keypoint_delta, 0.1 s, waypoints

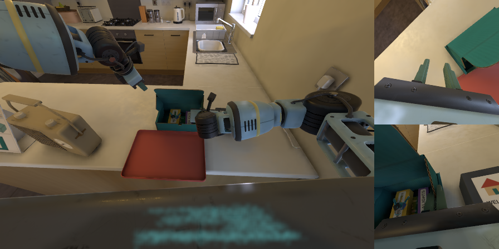R 73 408 448, 4 48 87, 100 1 -5, 2. L -196 291 484, 11 84 53, 59 37 -72, 34. Base. Head -3 49. Camera 524, 0 75 66, 100 0 0

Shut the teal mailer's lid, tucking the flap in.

R500501501494502498503502498 L555467527473524450508508498 B500500500 E503495
